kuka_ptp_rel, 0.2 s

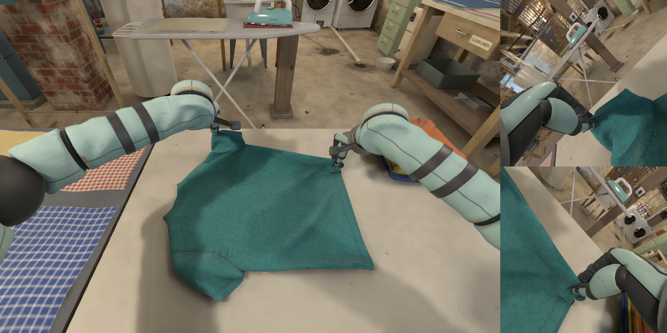R joints 67 51 -37 90 69 -89 68, 674 -226 36, 3 0 -100, 100 1 3, 0, tips 12 33 105, 17 43 106, 3 40 106. L joints 94 40 -67 73 61 -73 83, 746 93 86, 24 0 -97, -97 0 -24, 0, tips 11 -32 105, 14 -43 106, 4 -41 105. Torso joints 140. Base. Head 0 28. Camera 227 -1 450, 72 0 -70, 0 -100 0

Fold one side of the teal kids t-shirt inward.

R: PTP_REL {A1 -0.59, A2 0.87, A3 0.31, A4 2.05, A5 -0.09, A6 -0.39, A7 1.03}
L: PTP_REL {A1 -0.41, A2 3.19, A3 0.63, A4 7.71, A5 -0.62, A6 -4.11, A7 4.87}
